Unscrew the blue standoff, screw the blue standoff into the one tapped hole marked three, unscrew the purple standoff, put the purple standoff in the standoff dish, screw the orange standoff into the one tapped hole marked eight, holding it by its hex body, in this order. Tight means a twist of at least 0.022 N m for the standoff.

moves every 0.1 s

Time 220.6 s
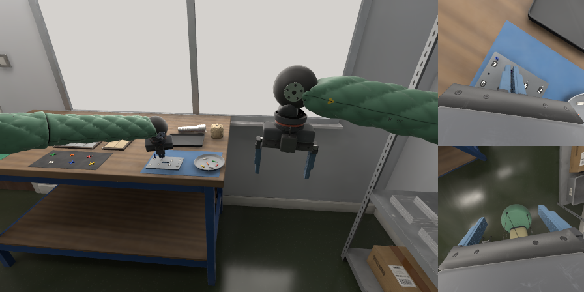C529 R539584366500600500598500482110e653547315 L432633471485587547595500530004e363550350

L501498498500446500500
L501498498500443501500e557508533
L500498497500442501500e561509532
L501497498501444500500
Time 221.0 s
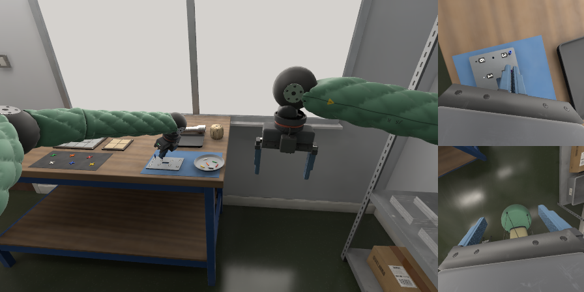C529 R539584366500600500598500482110e652547315 L432634471455587521543500590004e382551361

L501497497500444500500
L501497496500444500500e559524524
L502497496500447501500e558523520
L502497497500466501500
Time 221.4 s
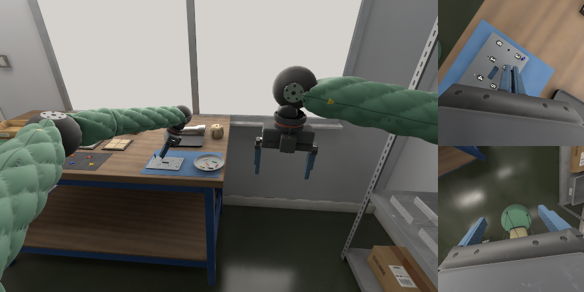C529 R538584365500600500598500481110e652547314 L432634470454587481463500593004e400559368

hold
hold
L500497498500500500500
hold
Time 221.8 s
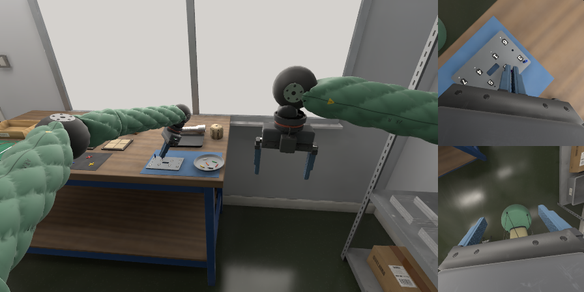C529 R538584365500600500598500482110e652547315 L432634470455586477454500589004e402560369

L501498499
L501498499500500500510
L501498499501500500509
hold
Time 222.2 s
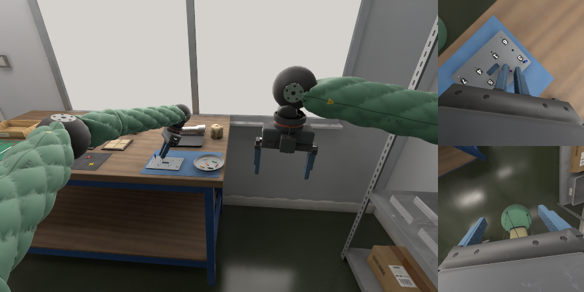C529 R538584365500600500598500482110e652547315 L432634470456587477454500589014e402560369

L500498498500500500500
L500498498500504500500
L500498499500523500500
L500498500500544500500e480491493
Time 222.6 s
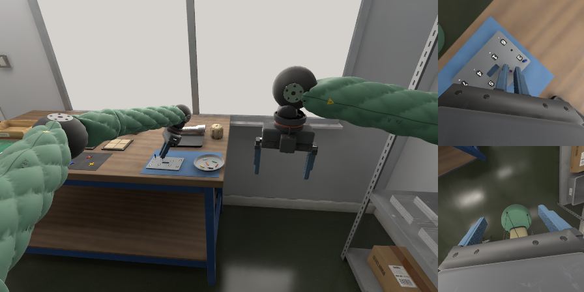C529 R538584365500600500598500482110e652547315 L432634470453587483466500594013e399559368

L499498499500555500500
L500497499500557500500e466489487
L500498500500556500500
L501498501500557500500e461498481
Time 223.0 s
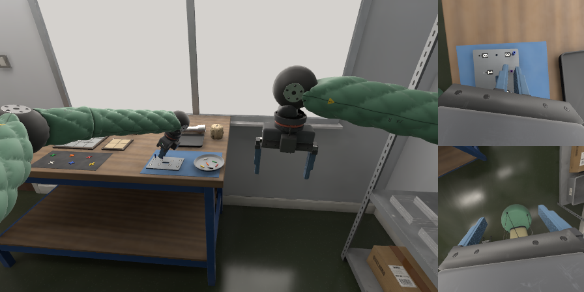C529 R538584365500600500598500482110e652547315 L432633470455586523546500589013e381551360

L501500500499556499500e461502479
L502499500500556499500e464502479
L501499500500551499500e470504481
L501497499500545500500e479503486
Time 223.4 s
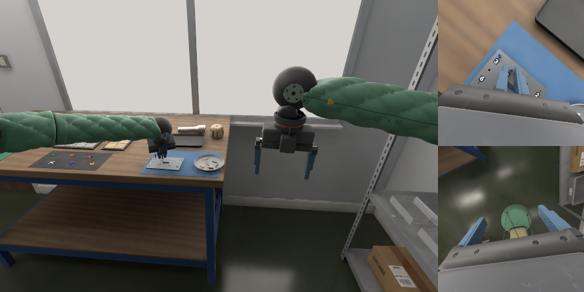C529 R539584366500600500598500482110e653547315 L433634471485587548596501529013e363551350

L502497499500543500500
L502498499500538499500e489508492
L500498500500535499500
L501498500500535499500
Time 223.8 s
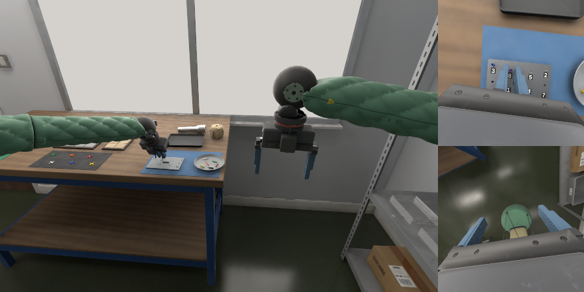C529 R539584366500600500598500482110e653547315 L433633471514587548596501471013e355551344

L501498498500534499500
L502499498500533500500
Re498505503 L502498498500534500500e507533506
L502498498500536500500e510545507
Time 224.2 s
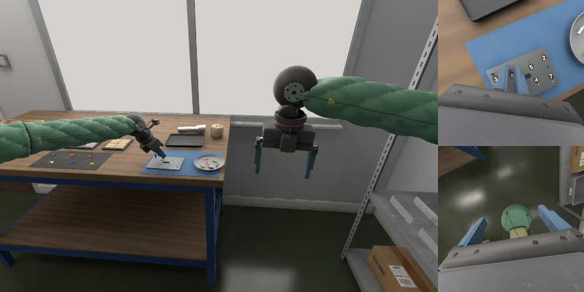C529 R539584366500600500598500482110e653548315 L434633471535587535570500429013e353560342

L501499498500537500500e518550512
L501499498500539500500e527548517
L501498498500542500500e537537523
L501499497500545500500
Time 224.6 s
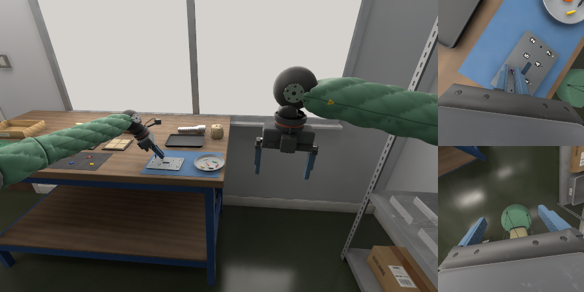C529 R539584366500600500598500482110e653548315 L433634471549587510520500402013e360578346

L502498497500548500500
L502498497500549500500
L502497497500544500487
L501496497500527501500e547496524
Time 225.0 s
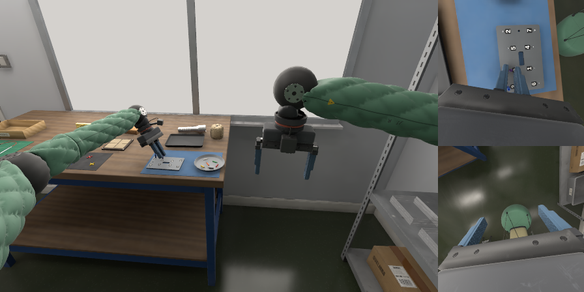C529 R539584365500600500598500482110e653548315 L434634470545586476453500412013e379580358

Le526496513
L498496498501501501500
L502497499501494501500e510499506
L503498500500475501500e487500493
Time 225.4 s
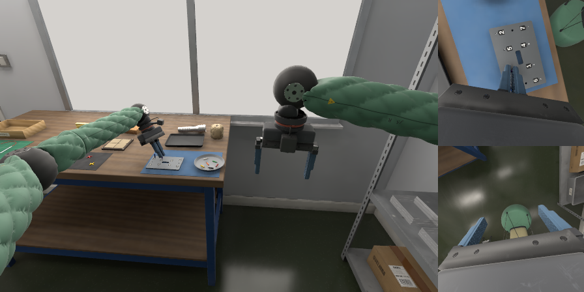C529 R539584365500600500598500481110e653548315 L434634470543586475449500414004e381578359

L500497500500457500500e464498481
L498497500501450500500e456485475
L499497500500451500500e466480480
L500497500500455500500e476483484
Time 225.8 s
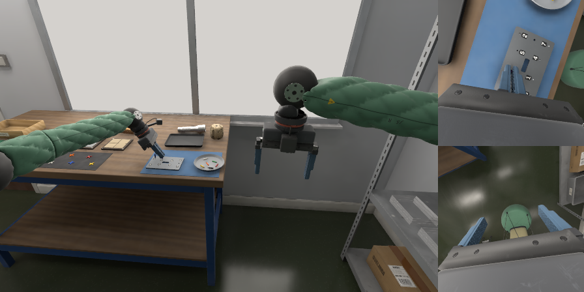C529 R539584365500600500598500482110e653548315 L434634470549587506513500401004e361571348

R502499500 L501497500500459499500e484475489
R501500500 L499497499500460500500e490472494
R501499499 L499497499500463500500
L500497499500465500500e502483501
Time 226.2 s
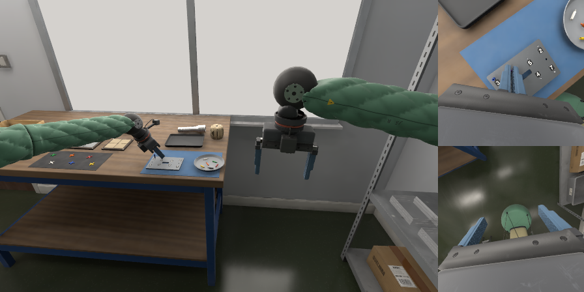C529 R539584366500600500598500482110e653548315 L433634471538587533565500424004e353560342

L500497499500467500500
L500497499500466500500
L501498499500466500500
L501497499500465500500e518490514
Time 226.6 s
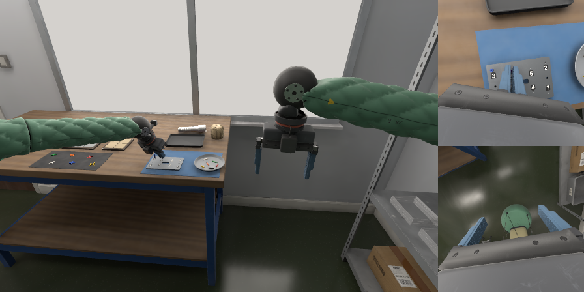C529 R539584366500600500598500482110e653548315 L433634471518587547593500464004e354553343

L500497499500465500500
L500497498500462500500
L500497498500459501500e532495523
L500497499500455501500
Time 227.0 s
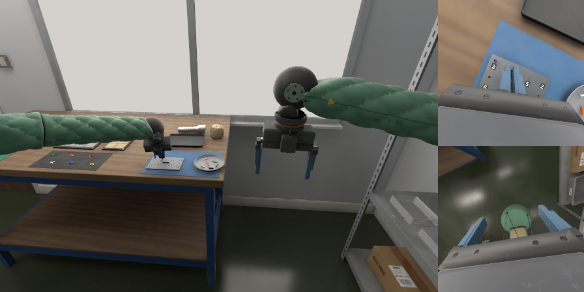C529 R539584366500600500598500482110e653548315 L433634471491586549598500519004e361549348

L500497499500449500500e547501531
L500499497499445500500
L501497497499443500500e557510532
L501497496500442501500
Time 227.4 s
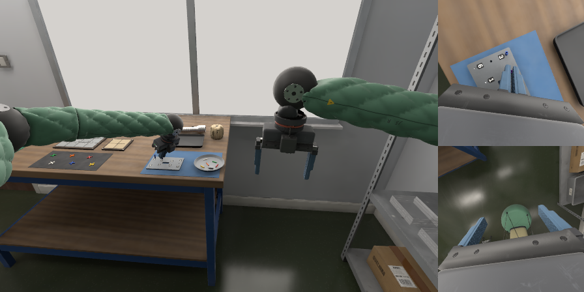C529 R539585366500600500598500482110e652548315 L432634471460587528557500582004e378550359

L501497496500442501500e562517529
R500499498 L501498496500442500500e561520525
Re498501502 L502496497500443500500e560526522
L502497496499453500500e551526517
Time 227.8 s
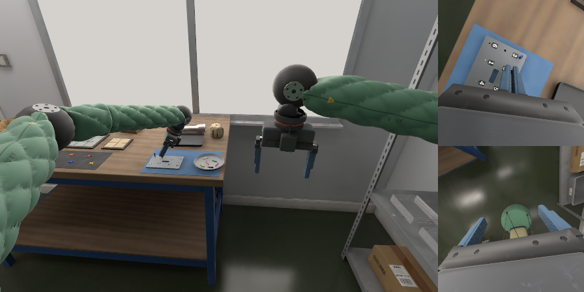C529 R538584365500600500598500481110e652547315 L431633470452587488476500597004e398554367

L502498496500473500500e535519512
hold
hold
hold
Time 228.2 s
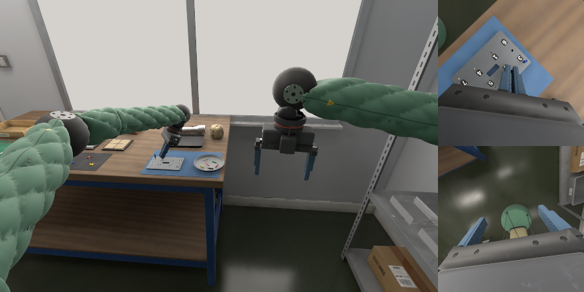C529 R538585365500600500598500482110e652547314 L432634469456587477454500589004e402558369

hold
L501498499
hold
hold
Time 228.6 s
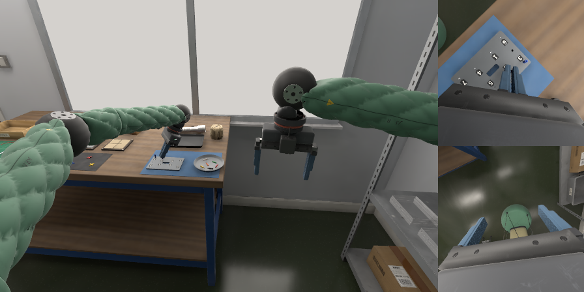C529 R538585365500600500598500482110e652547315 L432634470456587477454500589004e402558369

hold
hold
L501497498500500500510
L501498499500500500509
hold
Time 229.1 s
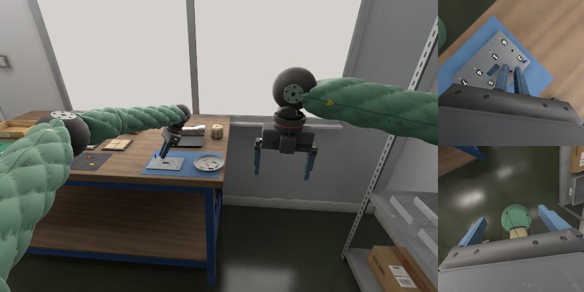C529 R538585365500600500598500482110e652547315 L432634470456587477454500589013e403558369

hold
L500498498500501501500
L500498498500519500500
L500498499500541500500e482493494
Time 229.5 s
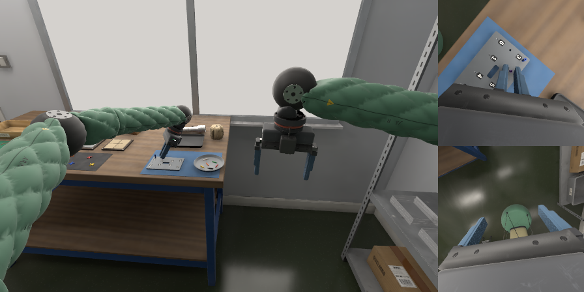C529 R538585365500600500598500482110e652547314 L432634470454587482463500593013e400557368

L499497500500554500500
L500497500500556500500e467490487
L500498500500556500500e464490484
L501499500500556500500
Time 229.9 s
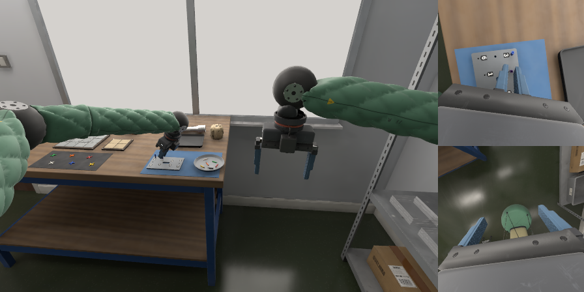C529 R538584365500600500598500482110e652547315 L432634471457586526551500586013e382549361

L501499500499556500500e461500479
L501499500499557499500
L501498500500553499500e467504480
L501498499500546499500e477499484
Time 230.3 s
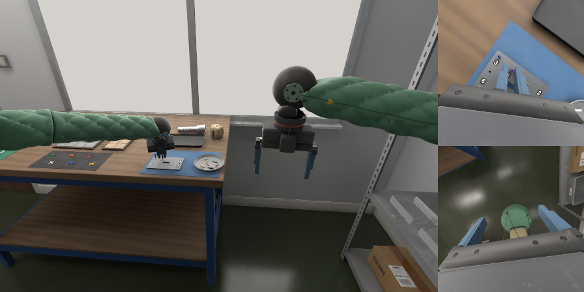C529 R539584366500600500598500482110e653547315 L433634471488587548597501523013e364549350

L502497499500543499500
L501498499500539499500
R501498499 L501498500500536499500e492511495
L501498500500534499500
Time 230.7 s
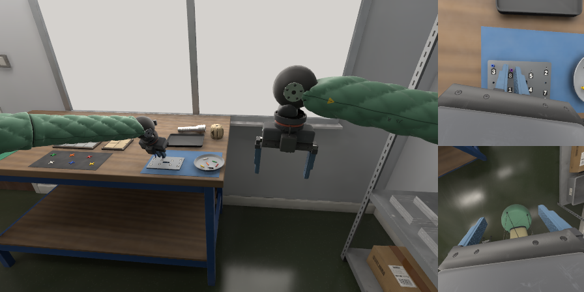C529 R539584366500600500598500482110e653547315 L433633471513587548596500473013e356549344

L501498499500534500500
L501499498500533500500
Re497503503 L503498498500533499500e504534505
L502498498500535500500e508545506
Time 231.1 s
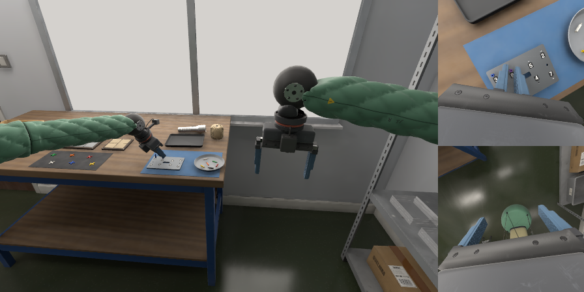C529 R539584366500600500598500482110e653547315 L434633471535587536572500431013e353558343

L501499498500537500500e515549510
L501498498500539500500e524548515
L501499498500541500500e534543521
L501499497500544500500
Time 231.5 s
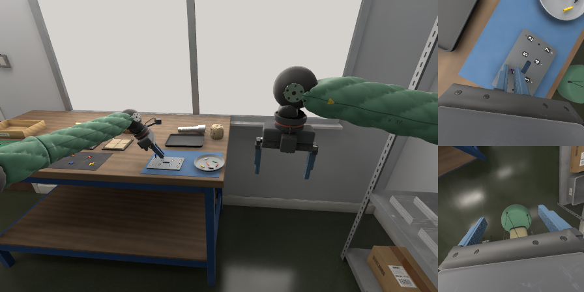C529 R539584366500600500598500482110e653547315 L433634471549587508516500401013e359576346

L502499497500547500500
L502497497500550500500
L502497497500548500487
L501497498500530500500e552497527
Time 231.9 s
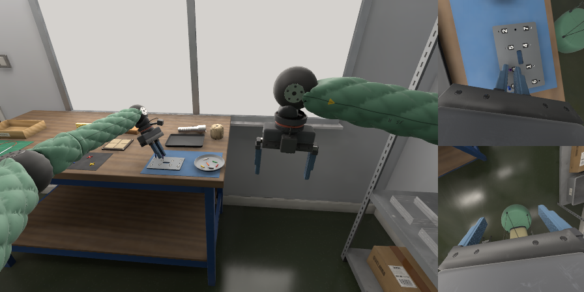C529 R539584365500600500598500482110e653547314 L434634470544586475450500413005e379579358

L501496498501511501500
hold
L501496499500497501500
L502497500500479501500e492500496
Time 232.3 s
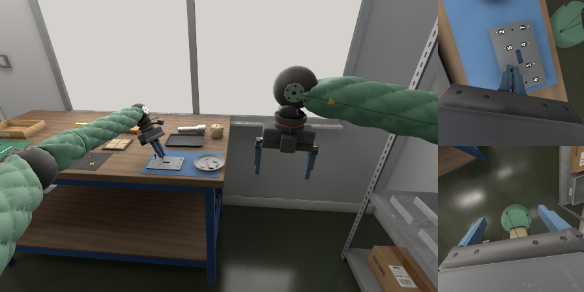C529 R539584365500600500598500481110e653547314 L434634470544586475451500413004e381577359

L501499500500460501500
L498497499501451500500e457500475
R500498498 L500496500501450500500e463483478
L501497500500452500500e472465483
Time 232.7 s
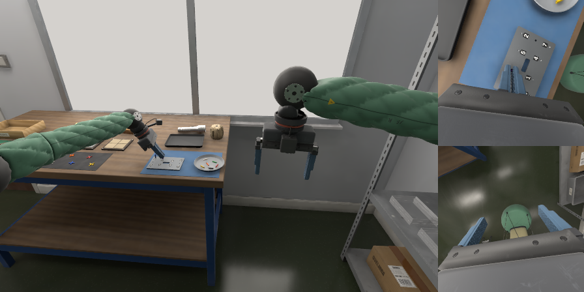C529 R539584365500600500598500481110e653547315 L434634470549587505510501400004e362574348

L501497500500457499500e484462492
R502500500 L500497500500461500500e491470494
L498497499500463500500
Re497502503 L498497498500464500500e500483500
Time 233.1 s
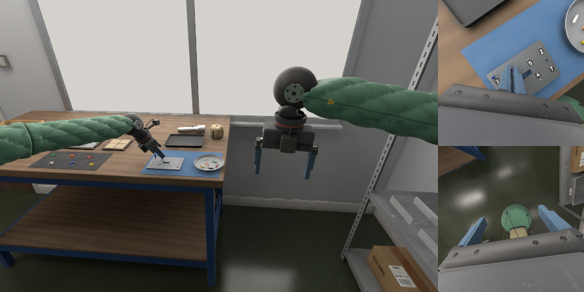C529 R539585366500600500598500482110e653547315 L433634471536587535569500428004e353559343

L500497499500466500500
L500497499500467500500
L501497499500466500500e515485511
L501497499500466500500
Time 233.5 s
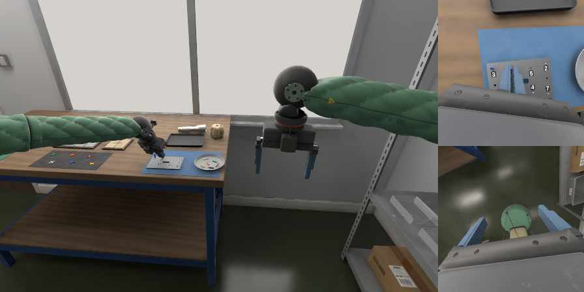C529 R539584366500600500598500482110e653547315 L433633471516586548595500469004e354551343

R501498498 L501497499500465500500
L500498498500462500500
L500497498500459500500e531497523
R500499499 L500497498500456500500
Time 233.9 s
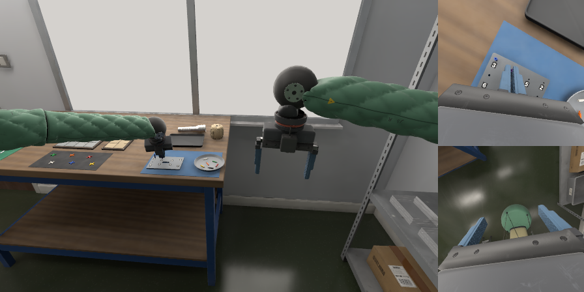C529 R539584366500600500598500482110e653547315 L433634471487586549597500526004e362548348

L500497498500450500500e546499530
L500498498499445500500
L501497498499444500500e557509532
L501498497500444501500
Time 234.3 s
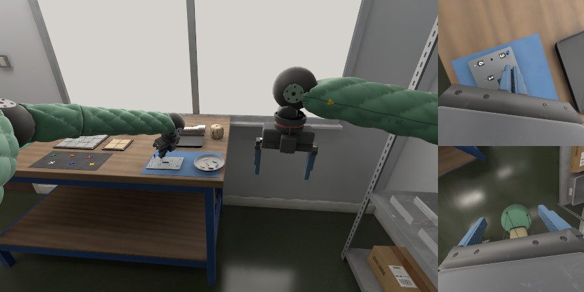C529 R539585366500600500598500482110e652547315 L432634471457587525550500587004e378547359

R500498498 L501497496500442501500e561517528
L502497496500442500500e560523525
L502497496500442500500e559528522
L502498496500450500500e553526518
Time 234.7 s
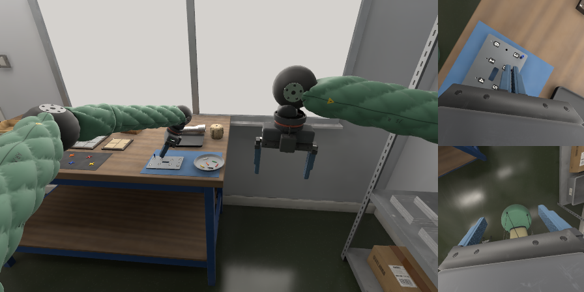C529 R538584365500600500598500482110e652547314 L432634470453587484468500595004e398553367

L502498497500472500500e536519511
L501497497500491500500
hold
hold
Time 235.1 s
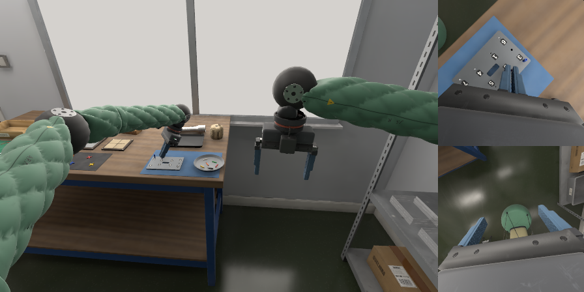C529 R538585365500600500598500482110e652547315 L432634469456587477454500589004e403556369

L501498499
hold
R501499499
hold
L500497498500500500510
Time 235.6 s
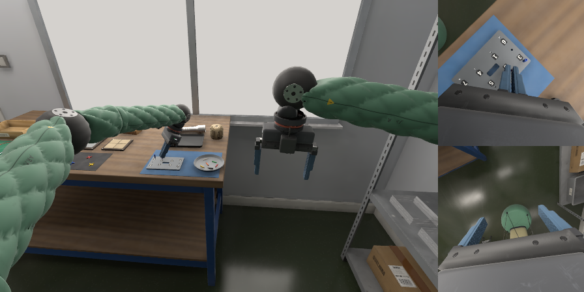C529 R538585365500600500598500482110e652547314 L432634470456587477454500589004e403556369

L500497498500500500509
hold
hold
L501498499500501500500
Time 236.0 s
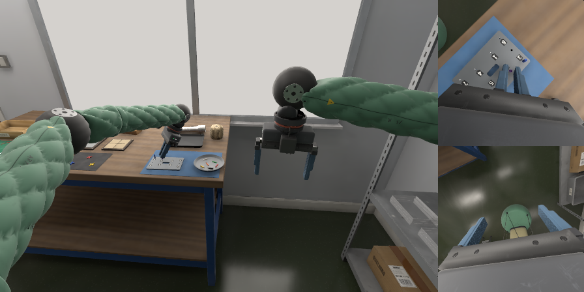C529 R538585365500600500598500482110e652547315 L432634470456587477454500589013e403556369

L500498499500519500500
L500498500500541500500e483492494
L499498500501554500500
R500498498 L500497500501556500500e467488487
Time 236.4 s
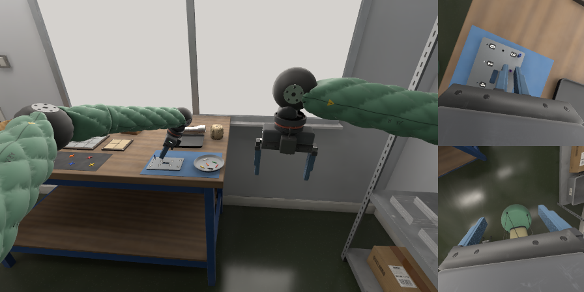C529 R538585365500600500598500482110e652547314 L432634470450587501503500600013e392552365

L500499499500556500500
L502498500499556500500e463496482
L501499501499555500500
L501499500500556499500e462503479
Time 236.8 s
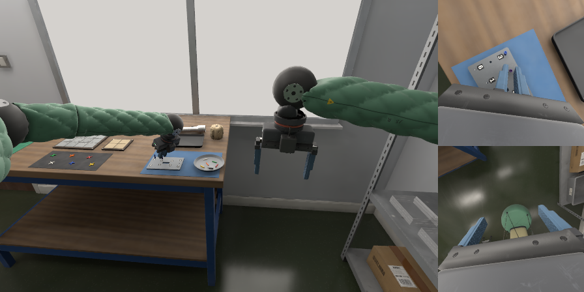C529 R539584366500600500598500482110e652547315 L432634471466587537575501566013e373547356

L501499499500553499500e467504480
L501497499500548499500e476501484
L502498499500542499500
L502497500500538499500
